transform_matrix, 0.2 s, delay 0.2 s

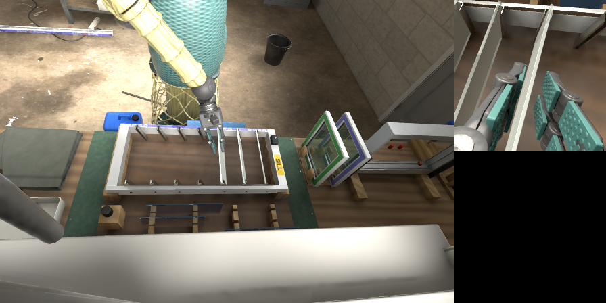R 596 175 905, 53 32 -79, 7 -94 -33, 22. Base. Camera 1126 93 1648, -56 13 -82, 2 99 15
matrix: 0.847 0.067 0.527 0.596 -0.123 -0.940 0.317 0.175 0.517 -0.334 -0.788 0.905; gripper: 0.022
base: 0.000 0.000 0.000

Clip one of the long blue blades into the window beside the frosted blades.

matrix: 0.824 0.303 0.478 0.618 0.097 -0.908 0.408 0.181 0.558 -0.290 -0.778 0.928; gripper: 0.025
